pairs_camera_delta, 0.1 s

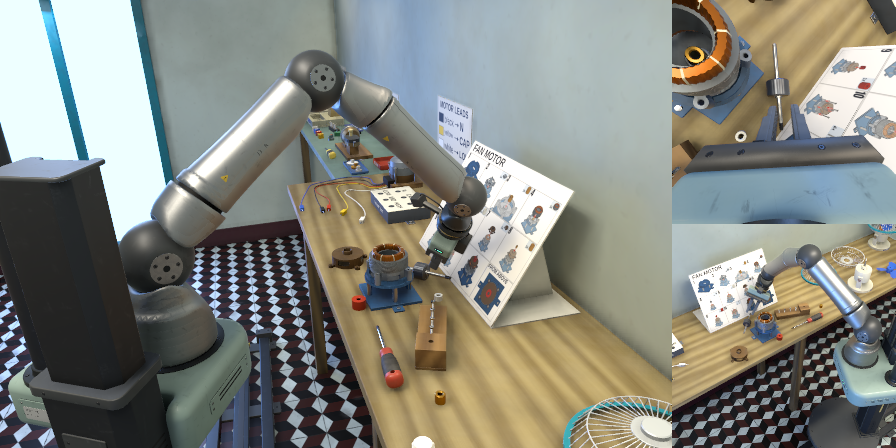R 225 79 1219, -10 59 80, 51 -66 55, 19. Base. Camera 610, -7 -92 -38

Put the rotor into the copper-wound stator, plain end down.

position x=+1 y=+2 z=+1 rotation rx=+0.0 ry=-0.2 rz=-0.1 | base forward=+0 left=+0 turn_left=+0.0
